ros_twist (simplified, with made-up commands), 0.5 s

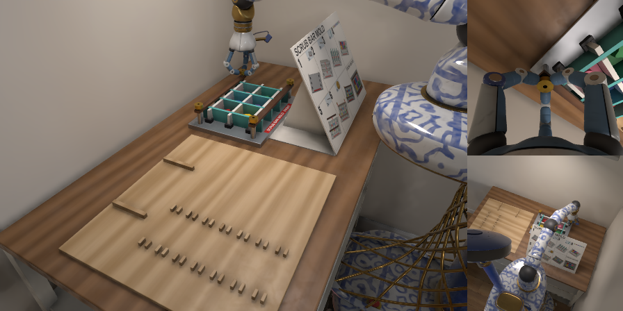R 689 -108 70, 1 0 -100, -25 97 0, 21, tips 0 -19 132, 16 8 132, -16 10 132. Base. Camera 173 880 522, 40 -71 -59, -88 -48 -2

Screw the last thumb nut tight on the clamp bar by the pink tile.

twist: {linear: {x: 0.000, y: 0.000, z: 0.000}, angular: {x: 0.02, y: 0.01, z: -1.95}}
gripper: {position: 0.006}
thumb: {thumb_x: 0.000, thumb_y: 0.002, thumb_z: -0.001}
index: {index_x: -0.003, index_y: -0.002, index_z: -0.001}
middle: {middle_x: 0.002, middle_y: -0.002, middle_z: -0.001}
cmd_vel: {linear: {x: 0.000, y: 0.000}, angular: {z: 0.000}}
